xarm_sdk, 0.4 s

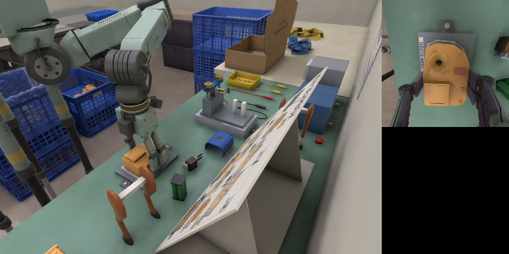R 529 -200 38, 0 0 -100, 87 -50 0, 71. Base. Camera 686 -655 461, -5 81 -58, 100 4 -3
arm.set_servo_cartesian([529.0, -200.4, 38.4, -179.9, 0.3, 59.9])
arm.set_gripper_position(503)
base.move(0.0, 0.0, 0.0)

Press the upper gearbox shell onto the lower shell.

arm.set_servo_cartesian([529.1, -200.6, 48.4, -179.9, -0.1, 59.9])
arm.set_gripper_position(462)
base.move(0.1, 0.1, 0.0)
